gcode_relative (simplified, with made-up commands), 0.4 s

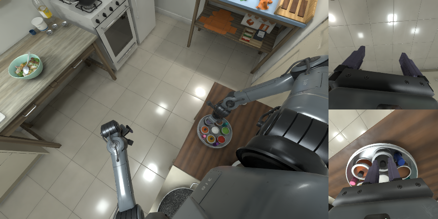R 147 -450 61, 0 0 -100, -10 -100 0, 26. L 462 33 149, 0 0 -100, 0 100 0, 94. Base. Camera 199 -40 940, 25 -26 -93, -72 -69 0

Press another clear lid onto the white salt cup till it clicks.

T1 G91 G1 X-17.7 Y-12.9 Z31.2 A0.0 B0.0 C0.0 S32.4
